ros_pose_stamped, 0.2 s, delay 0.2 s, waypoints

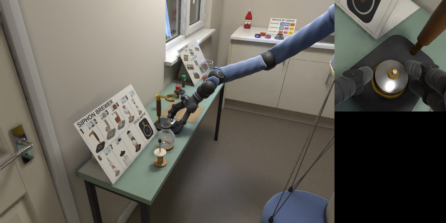R 866 163 52, 60 33 -73, 62 -77 16, 49, tips 0 -37 177, 15 29 177, -15 40 178. Base. Camera 423 1225 775, 36 -79 -50, -91 -41 0
pose: {position: {x: 0.8655, y: 0.1627, z: 0.0515}, orientation: {x: -0.867, y: -0.336, z: -0.365, w: 0.048}}
gripper: {position: 0.0493}
thumb: {thumb_x: 0.0000, thumb_y: -0.0373, thumb_z: 0.1768}
index: {index_x: 0.0152, index_y: 0.0291, index_z: 0.1767}
middle: {middle_x: -0.0152, middle_y: 0.0399, middle_z: 0.1785}
base: {forward: 0.0000, left: 0.0000, turn_left: 0.000}

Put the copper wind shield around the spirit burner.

pose: {position: {x: 0.8324, y: 0.1147, z: 0.0915}, orientation: {x: -0.866, y: -0.341, z: -0.363, w: 0.048}}
gripper: {position: 0.1011}
thumb: {thumb_x: 0.0000, thumb_y: -0.0623, thumb_z: 0.1769}
index: {index_x: 0.0152, index_y: 0.0608, index_z: 0.1780}
middle: {middle_x: -0.0152, middle_y: 0.0622, middle_z: 0.1778}
base: {forward: -0.0007, left: 0.0000, turn_left: 0.000}
